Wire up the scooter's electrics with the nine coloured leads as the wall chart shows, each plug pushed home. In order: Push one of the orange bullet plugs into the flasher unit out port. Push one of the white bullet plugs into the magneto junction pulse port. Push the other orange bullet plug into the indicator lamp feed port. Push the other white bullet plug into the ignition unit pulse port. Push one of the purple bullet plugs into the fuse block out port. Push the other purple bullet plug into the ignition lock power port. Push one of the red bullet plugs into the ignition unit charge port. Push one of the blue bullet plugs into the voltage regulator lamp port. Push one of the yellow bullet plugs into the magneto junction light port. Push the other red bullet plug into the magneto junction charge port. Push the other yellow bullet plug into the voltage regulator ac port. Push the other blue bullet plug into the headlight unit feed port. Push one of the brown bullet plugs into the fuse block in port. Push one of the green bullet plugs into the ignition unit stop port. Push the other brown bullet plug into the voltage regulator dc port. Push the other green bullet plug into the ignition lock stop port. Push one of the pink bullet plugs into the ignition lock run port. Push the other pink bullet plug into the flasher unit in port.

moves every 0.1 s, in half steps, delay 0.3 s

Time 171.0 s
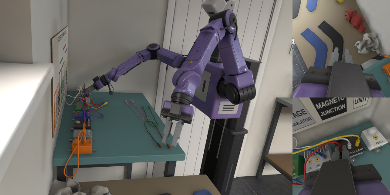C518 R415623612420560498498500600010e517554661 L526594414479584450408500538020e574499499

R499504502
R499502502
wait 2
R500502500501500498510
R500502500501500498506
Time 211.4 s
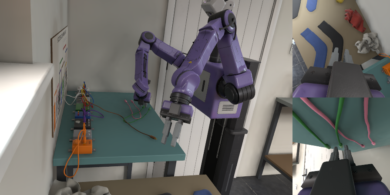C518 R509631601515571569402500521020e504535625 L525594414480584449408501538020e574499498

hold
R500500500500500500480
hold
hold
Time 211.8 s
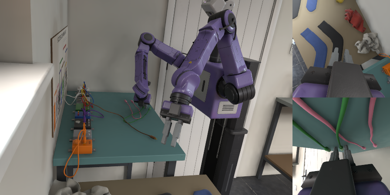C518 R510633601514571569402500521020e503536625 L525594414480584450408501538020e574499498

hold
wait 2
R500476500
R497452497497502500500
R485418490486510504500e541450548
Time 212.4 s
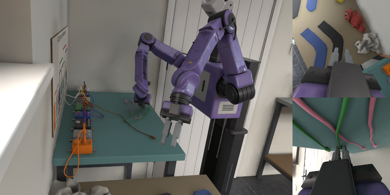C518 R510633601514571569402500521010e503536625 L525594414480584449408501538020e574499498

R471400482474520507500e555448578
R444396465457534514500e560464600
R419404450445542520500
R397422437437550526500
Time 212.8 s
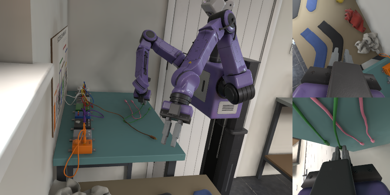C518 R509625601515573566403500523010e506532627 L525594414480584450408501538020e574499498

R383438428435552532500
R374454423436552538500e517530555
R369464420438552542500e507534542
R366474417441552547500e499534530
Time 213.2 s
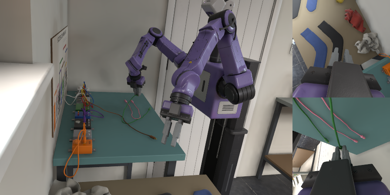C518 R497611593518590539410499544010e515528642 L525594414480584449408501538020e574499498

R362480416443554551500e495526516
R360486415446554557500e491520505
R360488412451552561500e486512491
R360492412455552564500e479504472
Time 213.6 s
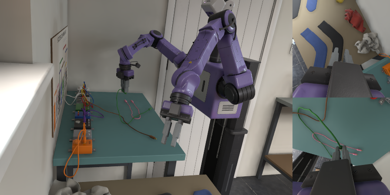C518 R474605579500600501429499570010e516533649 L525594414480584449408501538020e574499499

R359494414461552567500e472496452
R363506417466550568500e466492431
R373520422471546564500e458498415
R395538433477536554500e456510415
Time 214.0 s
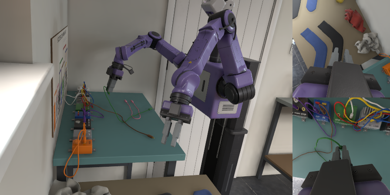C518 R455604568471594484449498586010e514534647 L525594414480584449408501538020e574499498

R419554447483526540500e458524425
R447564464490514525500
R468564479
R485554490
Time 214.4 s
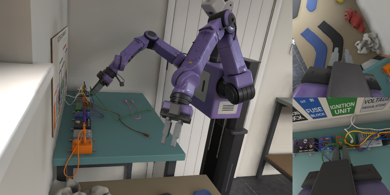C518 R436607557439578484472499596010e508533636 L525594414480584449408501538020e574499499

R493540497
hold
R498512499
hold
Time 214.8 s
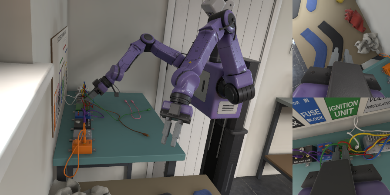C518 R430616553432572484477500597010e503538628 L525594414480584449408501538020e574499499

hold
hold
hold
hold
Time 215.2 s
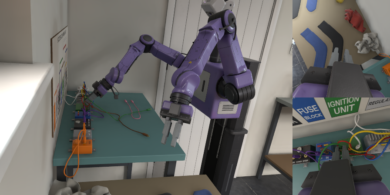C518 R430618553432572484477500597010e503539627 L525594414480584449408501538020e574499499

R502504501
R500508503
R500512503
R500516503
R500516500
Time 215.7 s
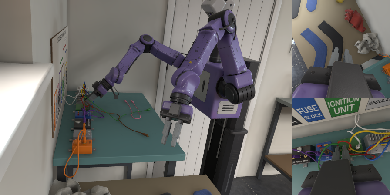C518 R430618553432572484477500597010e503539627 L525594414480584449408501538020e574499499

R500518500
hold
hold
R500510500498500499500
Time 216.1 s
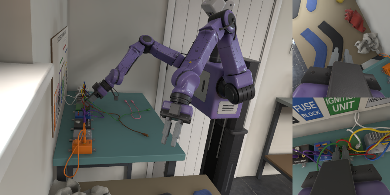C518 R430620554432572484477500597010e502540627 L525594414480584449408501538020e574499499

hold
hold
hold
hold
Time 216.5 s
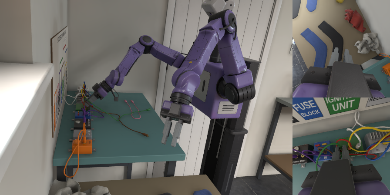C518 R430621554431571484477500597010e502541627 L525594414480584449408501538020e574499499

R500512500
R500520500
R500528500
R500534500
hold
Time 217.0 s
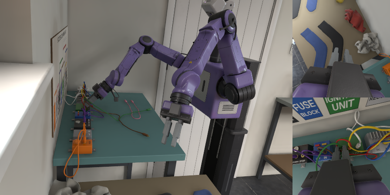C518 R430622554431571483477500597010e502541627 L525594414480584449408501538020e574499499

hold
R500524500
hold
hold
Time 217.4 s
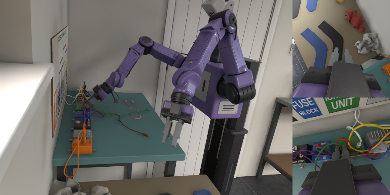C518 R430623554430570483477500597010e501542626 L525594414480584449408500538020e574499498

hold
R500512500
R500504500
R500502500
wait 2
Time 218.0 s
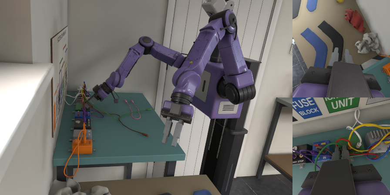C518 R430623554430570483477500597010e501542626 L525594414480584449408500538020e574499498

R500500500501500498510
R500500500500500500506
R502498501
R515486504500500500500
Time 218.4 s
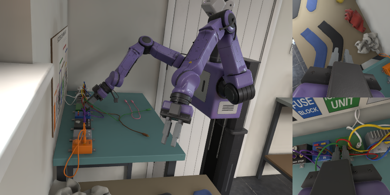C518 R430623554432571483477500597015e502541626 L525594414480584449408501538020e574499499

R532470505501502498500e512482520
R557448503503506490500e521464522
R581434496505512478500
R597432479506522461500
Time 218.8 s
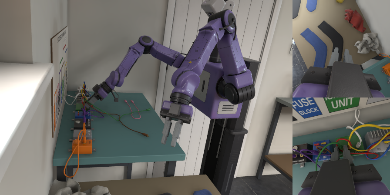C518 R430622554432571484477500597016e502541627 L525594414480584449408501538020e574499499

R608440462509530445504
R613454443509536432500e509452425
R615464431506538425500e500470415
R619472424502538422500e494488415
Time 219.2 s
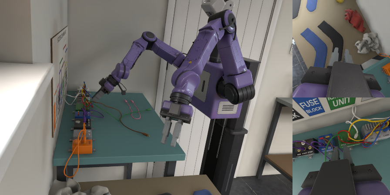C518 R442613553440579490484501599016e505534629 L525594414480584449408501538020e574499499

R618478421497538421500e492502418
R620484419493540420500e490514427
R617490420489540422500e486524437
R614496420485540423500e484534453
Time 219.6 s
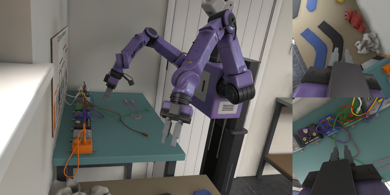C518 R459607543472596501505500600020e506528617 L525594414480584449408501538020e574499499

R611502420479540424500e478544470
R610512422477542424500e476554485
R606522424472542426500
R599538429468542428500
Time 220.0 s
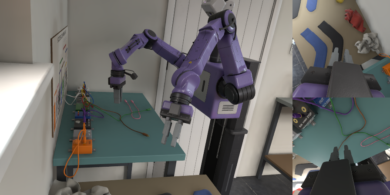C518 R477606531513599497526499597020e505530607 L525594414480584449408501538020e574499499

R591550435467540432500
R577562447470534445500
R557566459476526460500
R540562473483516476500
